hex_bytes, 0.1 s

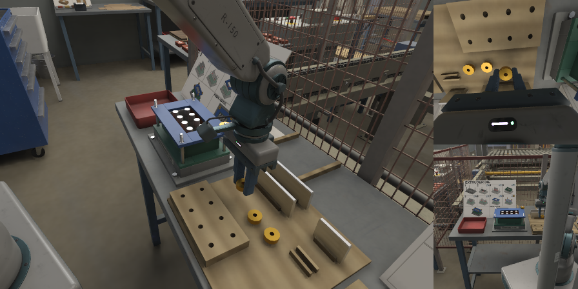R 68 368 389, -1 100 0, -48 0 88, 27. Base. Camera 427, 2 57 82, 100 -3 0

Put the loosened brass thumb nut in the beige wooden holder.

8017FC811800800800D69800800800
